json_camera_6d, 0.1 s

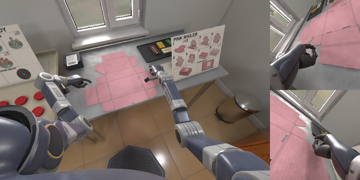R 136 -122 869, -5 20 98, -13 -97 19, 0, tips 33 78 95, 29 110 121, 5 40 64, -10 38 59, -22 38 55. L -358 -16 777, 5 49 87, -58 72 -38, 0, tips 32 -78 94, 29 -110 121, 5 -40 64, -10 -38 59, -22 -38 55. Base. Head 10 57. Camera 1429, 0 -55 -84
{"right": {"position": [0.136, -0.122, 0.869], "rotation": [-0.991, 0.117, -0.070, -0.129, -0.973, 0.190], "gripper": 0.000, "thumb": [0.033, 0.078, 0.095], "index": [0.029, 0.110, 0.121], "middle": [0.005, 0.040, 0.064], "ring": [-0.010, 0.038, 0.059], "little": [-0.022, 0.038, 0.055]}, "left": {"position": [-0.358, -0.016, 0.777], "rotation": [0.814, 0.487, -0.317, -0.579, 0.724, -0.376], "gripper": 0.000, "thumb": [0.032, -0.078, 0.094], "index": [0.029, -0.110, 0.121], "middle": [0.005, -0.040, 0.064], "ring": [-0.010, -0.038, 0.059], "little": [-0.022, -0.038, 0.055]}, "base": [0.000, 0.000, 0.000], "head": [0.182, 0.986]}

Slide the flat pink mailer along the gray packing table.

{"right": {"position": [0.135, -0.110, 0.885], "rotation": [-0.991, 0.116, -0.070, -0.128, -0.974, 0.186], "gripper": 0.000, "thumb": [0.033, 0.078, 0.095], "index": [0.029, 0.110, 0.121], "middle": [0.005, 0.040, 0.064], "ring": [-0.010, 0.038, 0.059], "little": [-0.022, 0.037, 0.055]}, "left": {"position": [-0.360, -0.004, 0.793], "rotation": [0.815, 0.486, -0.315, -0.577, 0.725, -0.376], "gripper": 0.000, "thumb": [0.033, -0.078, 0.094], "index": [0.029, -0.110, 0.121], "middle": [0.005, -0.040, 0.064], "ring": [-0.010, -0.038, 0.059], "little": [-0.022, -0.037, 0.055]}, "base": [0.000, 0.000, 0.000], "head": [0.182, 0.986]}
